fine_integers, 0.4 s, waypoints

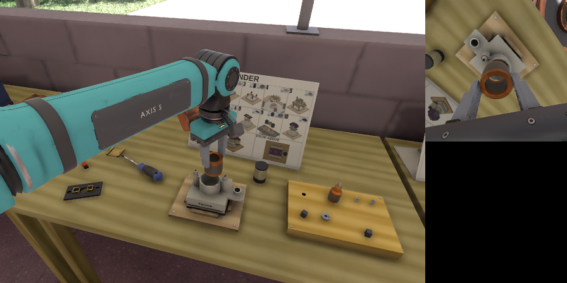R 581 -126 1020, 0 -1 -100, -94 35 0, 48. Camera 138 -315 1434, 73 32 -60, 41 -91 1
58149,-12587,101986,17922,-25740,93,4834

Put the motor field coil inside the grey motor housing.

58474,-11335,99186,17940,-25781,46,3835
